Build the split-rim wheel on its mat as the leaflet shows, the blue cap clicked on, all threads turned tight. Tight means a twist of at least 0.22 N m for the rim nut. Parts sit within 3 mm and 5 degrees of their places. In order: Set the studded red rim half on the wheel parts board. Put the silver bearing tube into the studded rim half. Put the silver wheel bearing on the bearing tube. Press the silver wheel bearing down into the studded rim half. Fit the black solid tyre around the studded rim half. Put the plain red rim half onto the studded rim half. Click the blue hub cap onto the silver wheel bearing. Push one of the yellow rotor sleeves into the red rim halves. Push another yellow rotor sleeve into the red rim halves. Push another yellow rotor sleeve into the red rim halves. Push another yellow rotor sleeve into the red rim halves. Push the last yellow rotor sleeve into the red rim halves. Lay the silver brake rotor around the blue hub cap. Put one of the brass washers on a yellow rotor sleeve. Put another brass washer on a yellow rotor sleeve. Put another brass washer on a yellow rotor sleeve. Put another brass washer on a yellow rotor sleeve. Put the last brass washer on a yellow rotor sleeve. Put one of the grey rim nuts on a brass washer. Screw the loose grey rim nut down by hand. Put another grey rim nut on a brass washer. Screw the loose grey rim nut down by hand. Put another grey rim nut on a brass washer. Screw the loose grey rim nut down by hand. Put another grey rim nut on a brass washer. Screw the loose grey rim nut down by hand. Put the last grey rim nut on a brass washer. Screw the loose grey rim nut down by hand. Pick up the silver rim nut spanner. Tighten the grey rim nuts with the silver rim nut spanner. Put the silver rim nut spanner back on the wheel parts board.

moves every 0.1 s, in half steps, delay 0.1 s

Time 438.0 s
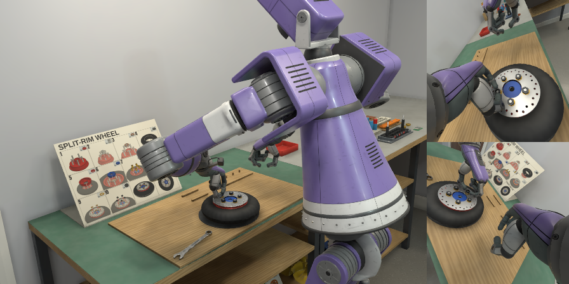C518 R539651616501600500404501527009t517530606i518564608m506543574r490540566e636588623 L500665588513599493479495402006t518468606i518437608m507457568r490459561e465600499

L497500500488394508500m500500504r500500504
L497498500487388509500m500500504
L497500500487388509500
L499500499487390509500m500500502r500500501e563552556
L501500499486402508500
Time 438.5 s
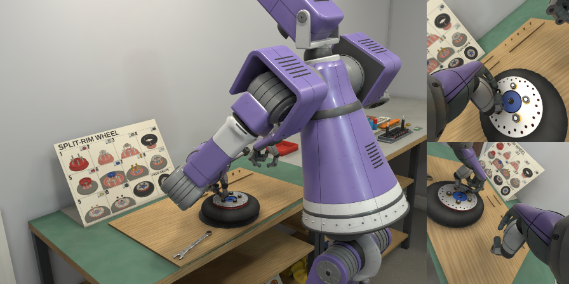C518 R539651616500600500404501527009t517530606i518564608m506543574r490540566e636588623 L499665588514599495569487428006t518468606i518437608m507457573r490459565e480618503

L501500499491442505500
hold
hold
L501502499497500500500
hold
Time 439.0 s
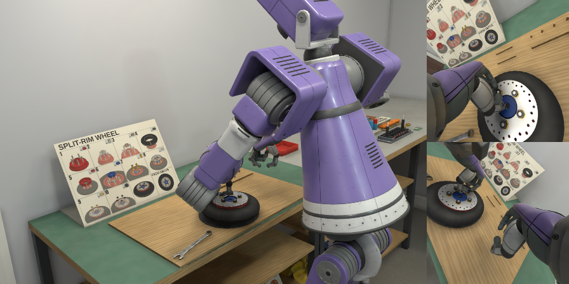C518 R539651616500600500404500527009t517530606i518564608m506543574r490540566e636588623 L499665588513599494585486449006t518468606i518437608m507457574r490459566e485621508

hold
L500500500500504500500t500496500i501504500
L500500500501510499500t500495500i501505500
L500500500504524499500i501505500
L499500501506542497500t500502500i500505500
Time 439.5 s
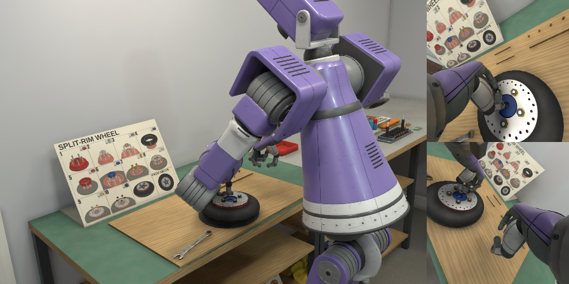C518 R540651616500600500404500527009t517530606i518564608m506543574r490540566e636588623 L500665588513599494580486442002t518465607i519441608m507457574r490459566e484620506

L497500500507568496500t500500498i500502498
L499502501510590493500t500496497i501505496m500500498r500500498e442454452
L500502500513600493500t501491496i502508495m500500497r500500497
L500500500514598492500m500500497
L501500501513596491500t501492497i502509495m500500497r500500497
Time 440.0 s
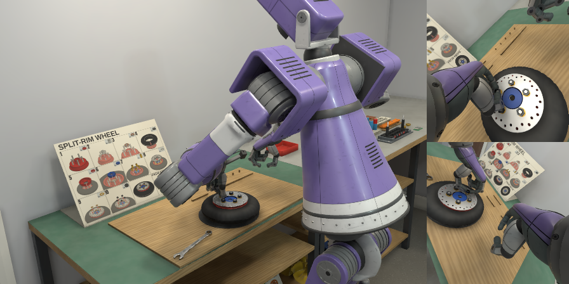C518 R539651616500600500404500527009t517530606i518564608m506543574r490540566e636588623 L499665588512599493516491402001t518465605i519442608m507457571r490459563e471609497

L501500501512592492500i501510495m500500497r500500497e457440515
L501500501512586492500m500500497
L500500503510582493500m500500497r500500497
L500500503513586493500
L501500501513590493500m500500497r500499497
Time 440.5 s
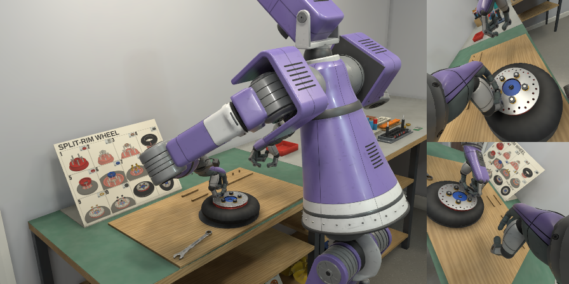C518 R540651616500600500404500527009t517530606i518564608m506543574r490540566e636588623 L499665589512599493440502420001t518465605i518441608m507457567r490459559e465599504

L501500501512594492500
L503500500512598492500
L503498500514602492500i502511493m500499498r500499499
L503498500513600493500
L504498499513602493500e544478601
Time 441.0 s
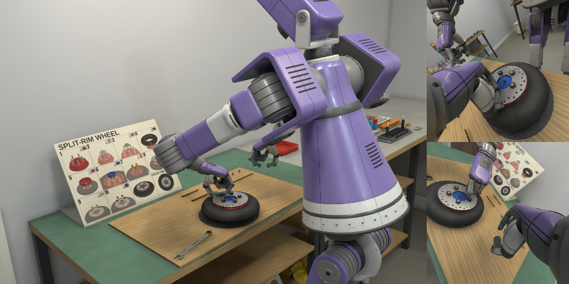C518 R539651616501600500404501527009t517530606i518564608m506543574r490540566e636588623 L500665589513599493401512497001t517465605i518441609m507456564r490458556e473600526

L501498499513600493500
L501498499512588495500
L501496499506552497500
L500496500501518499500
L497500500500502500500
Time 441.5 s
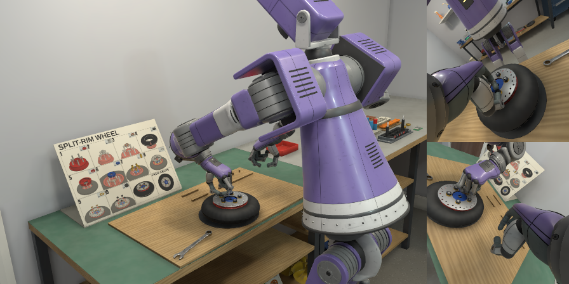C518 R540651616500600500404500527009t517530606i518564608m506543574r490540566e636588623 L501665589513599493417514554002t518466606i518442608m507456563r490457556e482596542

hold
hold
L497500500500496500500t500494497i501507496
L497500500499484501500t500499499i500502499
L497500500493450504500t500501500i500499500e466504458
L497502500490412507500t500502500i500498500
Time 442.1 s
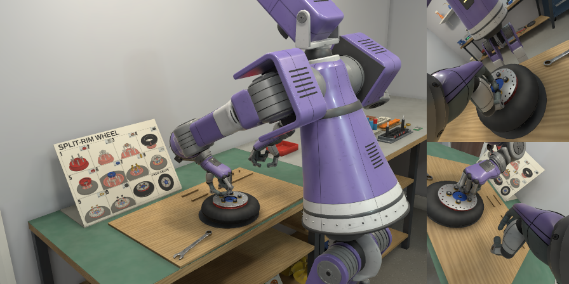C518 R540651616500600500404500527009t517530606i518564608m506543574r490540566e636588623 L501665589513599493413514547002t518466606i518442608m507456563r490457556e480596538

L496502498487394507500t501503500i500498500
L496502498487388507500t500503501i499498500e445512390
L497500500487390507500t500502500
L497500500487388507500t499500500i500499499
L499500499490398504500t500499500
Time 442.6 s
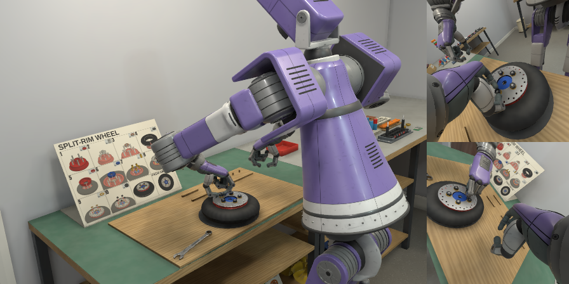C518 R539651616500600500404500527009t517530606i518564608m506543574r490540566e636588623 L500665589511599492410507456007t518469606i518438609m507456563r490457556e467599513

L499500499490408504500e474484434
L500498497491416505500e486492450
L501498499491418505500i500501501e508526449
L504500499493414504500e533562450
L501502499490408504500i500499500m500501503r500501502e545570464
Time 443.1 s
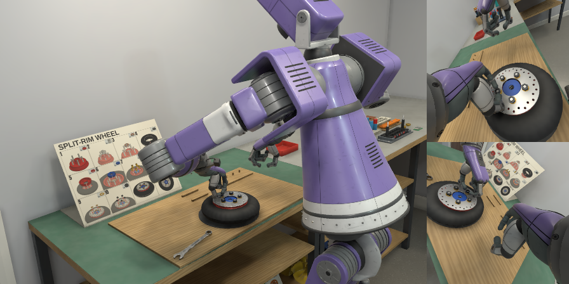C518 R539651616500600500404500527009t517530606i518564608m506543574r490540566e636588623 L499665588512599492470496405007t518469607i518438608m507456563r490457556e467603498

L499498499488402508500m500500506r500501505
L497498500487396509500i500499499m500500506r500501505
L500500500487392509500m500500506r500501506
L501500499487390507500m500500505r500501505
L501500499486392508500e561540566
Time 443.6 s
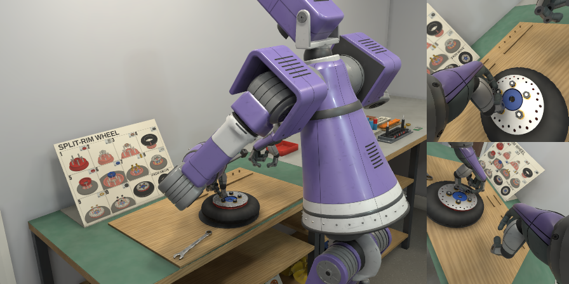C518 R539651616500600500404501527009t517530606i518564608m506543574r490540566e636588623 L499665588513599494557487419006t518468607i518437608m507456571r490459563e481619501

L503500497488420508500
L501498499494466505500m499500501r500500501
hold
hold
L500500500500506500500t500499500i500501500m500500501
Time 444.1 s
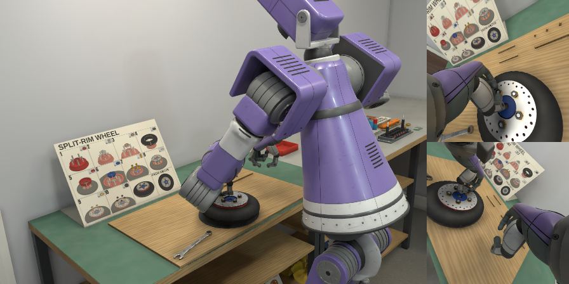C518 R539651616500600500404500527009t517530606i518564608m506543574r490540566e636588623 L499665588513599494588486454007t518468607i518437608m506456574r490460566e487622509

L501500501501512499500t500495500i501505500
L500502500503524497500
L500502500504542496500i501505500e467482473
L497500500507568496500t500502500i499500500
L497502500512590495500t500499498i500503498m500500499r500500499
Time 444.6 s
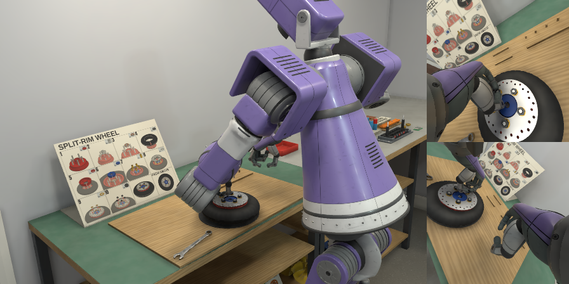C518 R540651616500600500404500527009t517530606i518564608m506543574r490540566e636588623 L500665588513599493574486434002t518465607i519441608m506456574r490460566e481618503

L499502501513600493500t500495496i501507496m500500497r500500497
L500500503513602491500t501492495i502509495e443440471
L501500501513600491500m500500497r500500497
L500500500513598491500t501492497i502510495m500500497r500500497
L500500500512592492500m500500497e465448527
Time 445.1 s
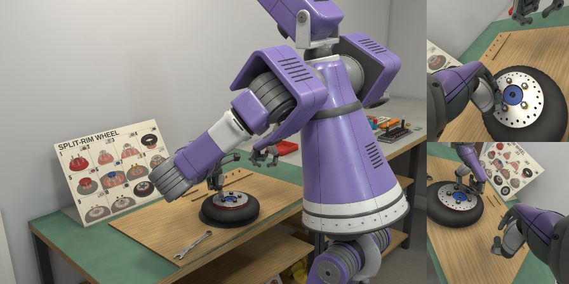C518 R539651616500600500404500527009t517530606i518564608m506543574r490540566e636588623 L499665588512599493492494400001t518465605i519441608m506456571r490460562e467604498

L500500500512586495500m500500497r500500497
L501500501513586493500m500500497
L501500501512592492500m500500497r500499497
L501500501512598492500
L501500501513600493500m500500497r500499498
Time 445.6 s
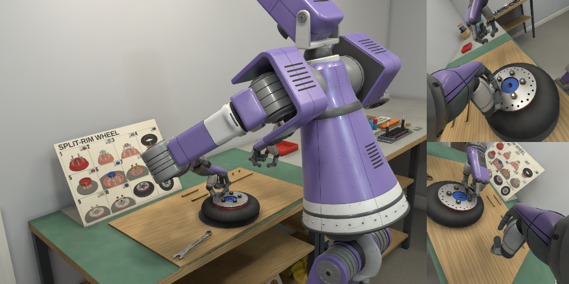C518 R539651616500600500404500527009t517530606i518564608m506543574r490540566e636588623 L500665589513599493422505438001t517465605i519441608m506456566r490459558e467600511

L503500500514600492500
L503500500514604492500i501510494m500499498r500499499
L503502497513602493500e545476602
L501502499513602496500
L501500499510584496500
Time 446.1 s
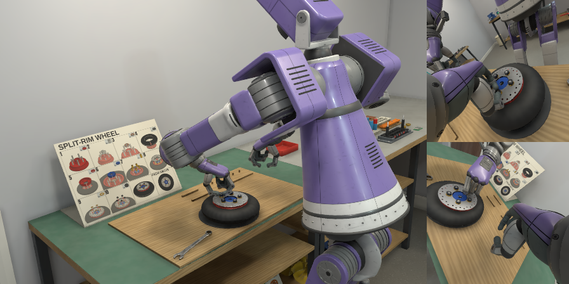C518 R539651616500600500404500527009t517530606i518564608m506543574r490540566e636588623 L500665589513599493404515525002t517465606i518442608m506455563r490458556e478597536

L501500499506546497500
hold
L499502499
hold
Lt501495498i501505497
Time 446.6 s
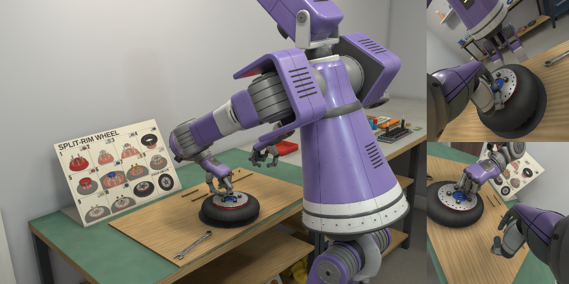C518 R539651616500600500404500527009t517530606i518564608m506543574r490540566e636588623 L501664589513599493416515552002t518466606i518442608m506455563r490458556e482596541

L499502499499496501500t500499500i500501500
L497502500497474503500t500501500i500499500
L497502500493434504500t500502500i500498500e458510443
L497502500488404505500t500503500i500497500
L497500500487390507500t500503500
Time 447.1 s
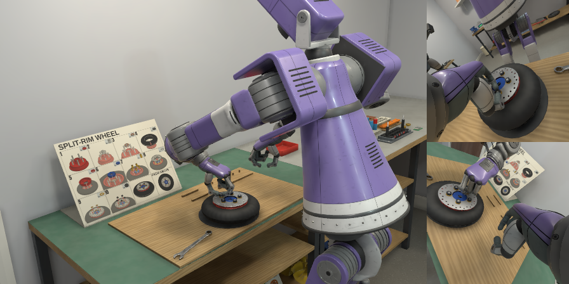C518 R539651616500600500404500527009t517530606i518564608m506543574r490540566e636588623 L500665589512599493402513514005t517468606i518440608m506455563r490458556e475598531

L499500501487388507500t500501500e448510390
L499500501487390507500i499499500
L497500500488394505500
L499500499488402505500m500500501
L499498499491410505500m500501505r500501504
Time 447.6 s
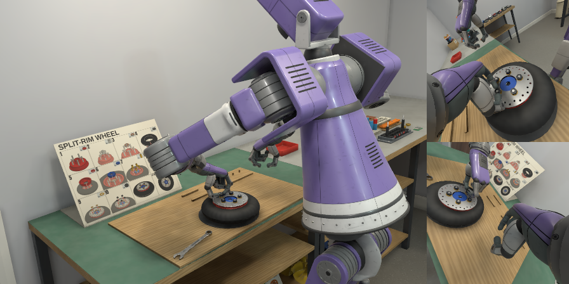C518 R539651616500600500404500527009t517530606i518564608m506543574r490540566e636588623 L499665589512599492432503427007t517469606i518438608m506455563r490458556e465598507

L501498499491412505500m500501506r500501505e501518445
L504498499490414504500i500500499r500501505e528556447
L501500499488408505500m500500503r500501503e553582457
L497500500488398508500m500500502r500501503
L497500500488392508500m500500502r500501503
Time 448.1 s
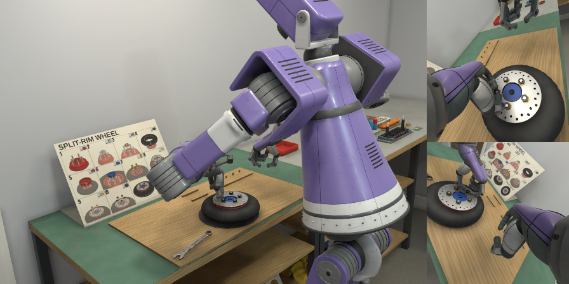C518 R539651616500600500404500527009t517530606i518564608m506543574r490540566e636588623 L500665588513599493508492401006t517469606i518437608m506456570r490459563e472611496

L500500500487390509500m500500502r500500503
L499500499486388508500m500500502r500500502
L499500499486392508500m500500502
L503500497487412507500m500500502
L504500499491452505500m500500502
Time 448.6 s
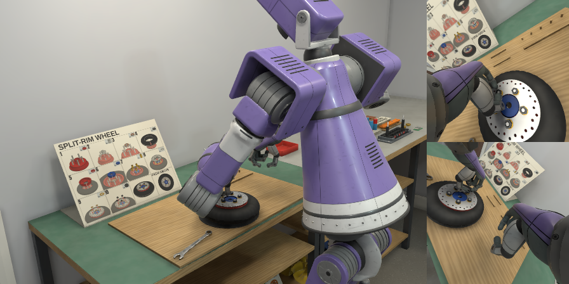C518 R539651616500600500404500527009t517530606i518564608m506543574r490540566e636588623 L499664588514599495585486449006t517468606i518437608m506457573r490460566e490624506

L501502499
hold
hold
L500500500500504500500t500495500i501505500
L500500500501510499500
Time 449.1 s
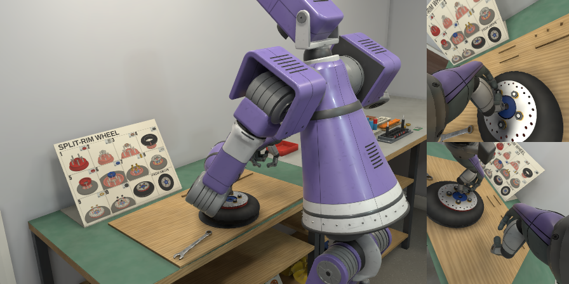C518 R539651616500600500404500527009t517530606i518564608m506543574r490540566e636588623 L499665588513599494588486454005t517468606i518438608m506457574r490460566e491625508

L500502500503524497500
L500502500504542496500t500502500i500505500
L499502501507568496500t500501499i500502499e449470457
L499502501512588495500t501497498i501505497m500500498r500500498
L500502500513600493500t501492496i502507495m500500497r500500497
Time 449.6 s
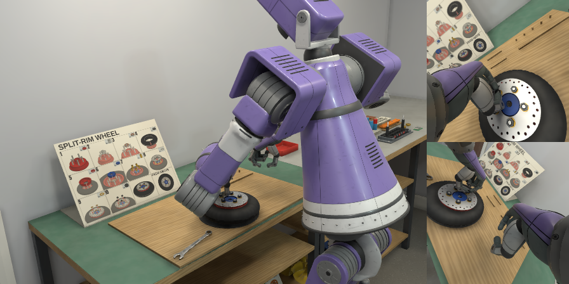C518 R539651616500600500404500527009t517530606i518564608m506543574r490540566e636588623 L499665588512599493557487419002t518467606i518442608m506457574r490460565e482619500

L500502500513602491500t501491496i502508496m500500497
L501502501513602491500t501491496i501509495m500500497r500500497
L501502501513600491500m500500497r500500497
L501502501513596493500i501510495m500500497e458446525
L500502500513592493500t501492497m500500497r500500497
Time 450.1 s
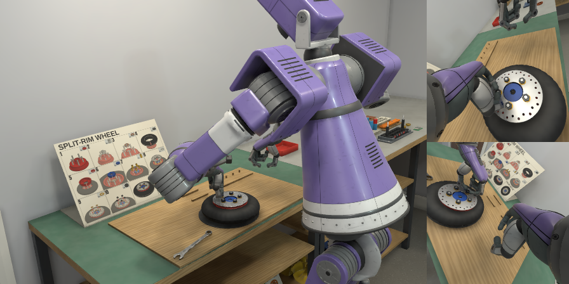C518 R539651616500600500404501527009t517530606i518564608m506543574r490540566e636588623 L499665589512599493469497405001t517466605i518442608m506457568r490460560e468605498

L500502500512590492500
L501502501512592492500m500500497r500499497
L501502501513596493500
L503502500513600493500
L503502500512602492500m500499498r500499499
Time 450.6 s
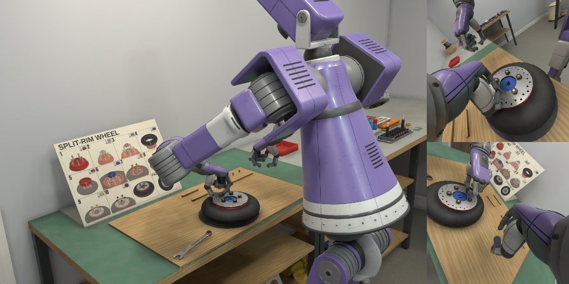C518 R539651616500600500404500527009t517530606i518564608m506543574r490540566e636588623 L500665589512599494408509461001t517465605i518442609m506457565r490459557e470603515

L501502499510602493500
L503502497512600495500e541474601
L503502497513602493500i502511493m500499499r500499499
L501500499509578495500
L500500497503538497500
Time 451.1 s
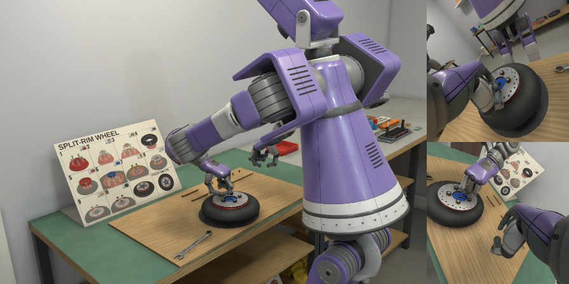C518 R540651616500600500404501527009t517530606i518564608m506543574r490540566e636588623 L500665589513599494412514545002t517465606i518442608m506455563r490457556e481598539

hold
hold
L499502499499496501500t501495498i502507496
L499502499497484503500t500498500i500502499
L499502499493450504500t500501500i500499500e469508458
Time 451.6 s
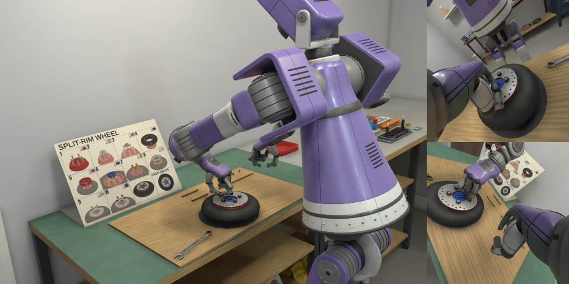C518 R540651616500600500404500527009t517530606i518564608m506543574r490540566e636588623 L500664589512599493411514544002t517465606i518442608m506455563r490457556e481598539

L497502500488414505500t500502500i499498500
L497502500487394507500t501503500i500498500
L497500500487390507500t500503500i499498500e451516390
L497500500487388507500t500501500i500498500
L497500500488390505500
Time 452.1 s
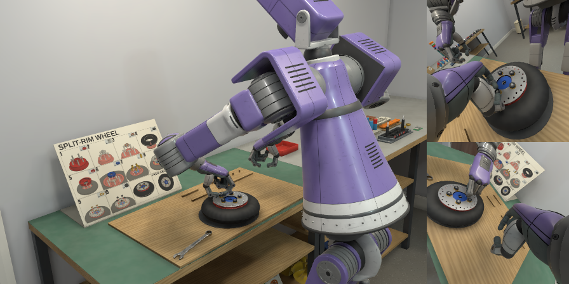C518 R539651616500600500404500527009t517530606i518564608m506543574r490540566e636588623 L500665589511599493409507459007t517469606i518438609m506455563r490457556e469601515

L499500499488394505500
L500498497488402505500i500499500m500501502r500501502e487504430
L504498499490404504500m500501504r500501503e514534438
L504500499490404504500r500501503e540562446
L499498499490400507500m500500504r500501503
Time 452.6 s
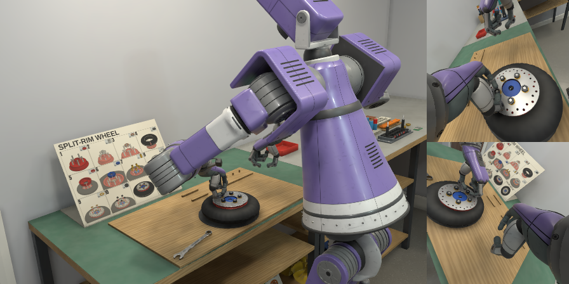C518 R539651616500600500404500527009t517530606i518564608m506543574r490540566e636588623 L500665588513599493476496403006t517468606i518437609m506456566r490458558e470608497

L497498500488394508500m500500505r500501505
L499498501487392509500i500501499m500500505r500501505
L500500500486392508500m500500505r500501505
L501500499486392508500t500500501m500500502
L501500499486390508500m500500502r500500502
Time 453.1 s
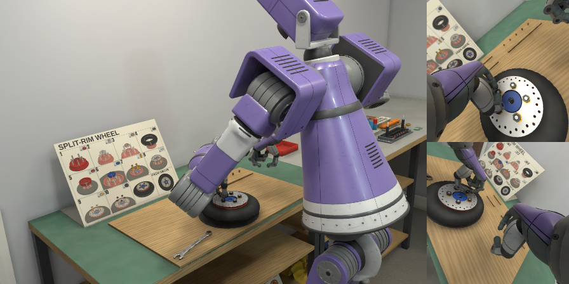C518 R539651616500600500404501527009t517530606i518564608m506543574r490540566e636588623 L499665588514599494567486427006t517468606i518438608m506456573r490460565e486622501

L503500497488416508500m500500502
L503500497493456504500
hold
hold
L501500501499500501500
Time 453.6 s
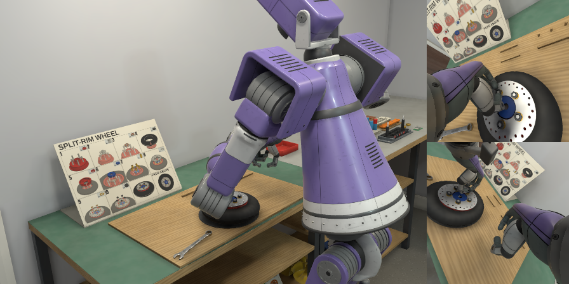C518 R539651616500600500404500527009t517530606i518564608m506543574r490540566e636588623 L499665588513599494590486458006t517468607i518438608m506456574r490460566e494626508

L501500501
hold
L499502499500502500500t500495500i500505500
L500500500501506499500
L500500500501518499500i500505500
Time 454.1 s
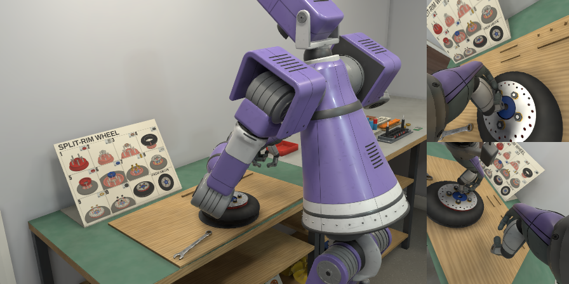C518 R539651616500600500404500527009t517530606i518564608m506543574r490540566e636588623 L500665588513599494589486457002t517466607i518441608m506456574r490460566e494626508

L500500500503532497500t501502499i501505500
L499502501507554496500t501499498i501503498m500500499
L499502501510578493500t501498497i501504497m500500497r500500498e440468449
L500502500512596492500t500495498i501504497r500500497
L500500500513600493500t500494498i501505498m500500497
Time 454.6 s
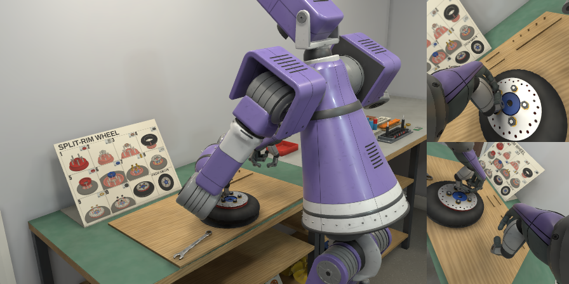C518 R539651616500600500404500527009t517530606i518564608m506543574r490540566e636588623 L499665588513599493551487415002t518466606i519442608m506456572r490460564e482620498

L501500501513600493500i501506497m500500497r500500497
L501502501513600491500t500494498i501507497m500500497r500500497
L501502501513600491500t501494497i501508495m500500497
L500502500513594493500t501493497i501509495m500500497r500499497e463452528
L500502500513592493500i502510495m500500497
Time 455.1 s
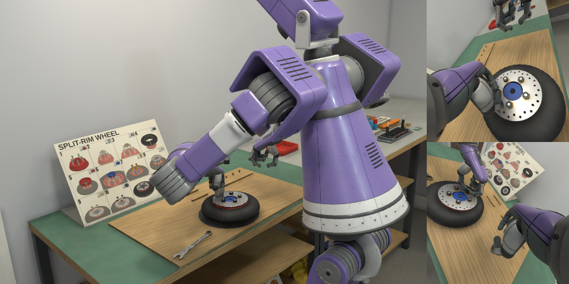C518 R539651616500600500404500527009t517530606i518564608m506543574r490540566e636588623 L499665589512599493465498407001t517465606i518441608m507456567r490459560e469607498

L500502500512594492500t501492497m500500497r500499498
L501502501512596492500i502511494r500499498
L503502500512600492500m500499498
L503502500513600493500
L503502500512600495500m500499498r500499499
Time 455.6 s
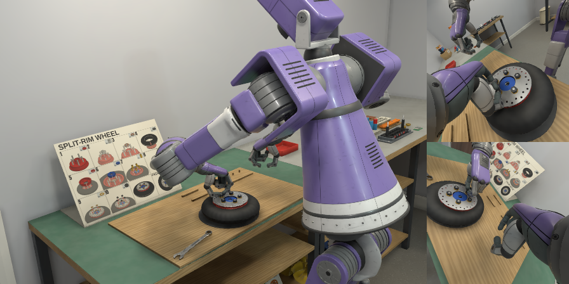C518 R539651616501600500404501527009t517530606i518564608m506543574r490540566e636588623 L500665589513599494406510468002t518465606i518441609m507455564r490458557e472604517

L503502500512602495500
L503502497510602493500e541468604
L503502497510590493500
L501500499506554497500
hold
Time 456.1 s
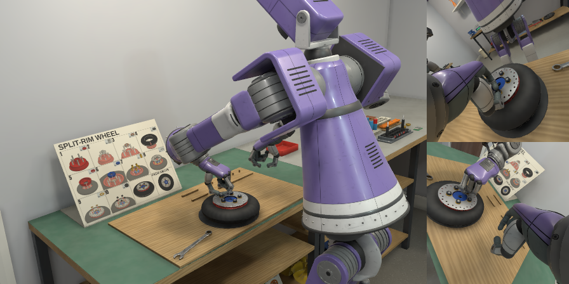C518 R540651616500600500404501527009t517530606i518564608m506543574r490540566e636588623 L500664589513599494411515544002t518465606i518442609m507455562r490457556e481598538

hold
L499502499
Lt500494498i501507496
L499502499499496501500t500499499i500502499
L499502499496480501500t500501500i500499500
L497502500493444504500t500502500i500498500
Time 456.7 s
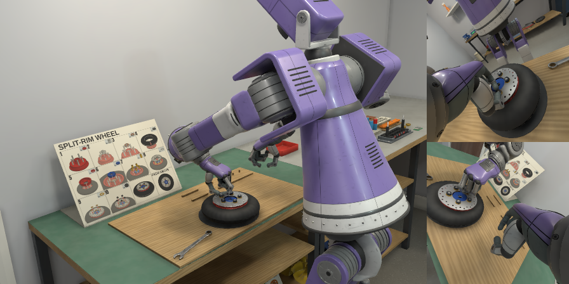C518 R540651616500600500404500527009t517530606i518564608m506543574r490540566e636588623 L500664589512599493410514542002t518466606i518442609m507455562r490457556e480599537

L497502500488410505500t500503500i499497500e454518415
L497500500487394507500t500503500i499497500
L499500501488394505500t500501500
L499500501488394505500i500499500
L497498500488394505500e470500405
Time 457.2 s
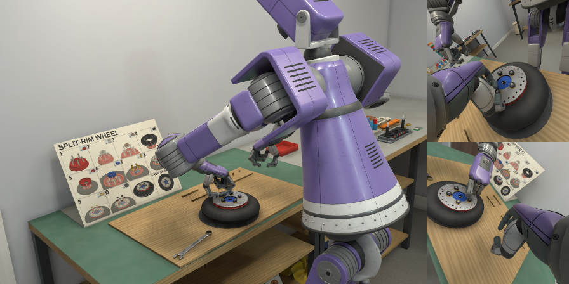C518 R539651616500600500404500527009t517530606i518564608m506543574r490540566e636588623 L500665589512599492408508461007t518468606i518438609m507455562r490457556e470603513

L499498499488398505500i500499500m500501502r500501501
L503498497488400505500i500499499m500501506r500502505e506524427
L504498499490400507500i500500499r500501505e538562435
L501500499488398508500m500500506r500501505e550568451
L499500499488396508500m500500506r500501505
